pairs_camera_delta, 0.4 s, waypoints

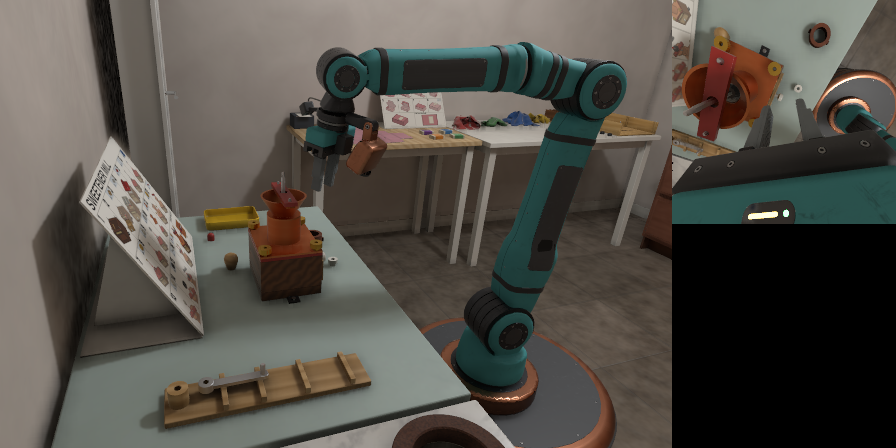R -27 -88 968, -17 87 46, 56 -30 77, 33. Base. Camera 506, 4 -92 -39

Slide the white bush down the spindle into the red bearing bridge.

position x=+21 y=+145 z=+83 rotation rx=+2.4 ry=-14.1 rz=-2.8 | base forward=+0 left=+0 turn_left=+0.0
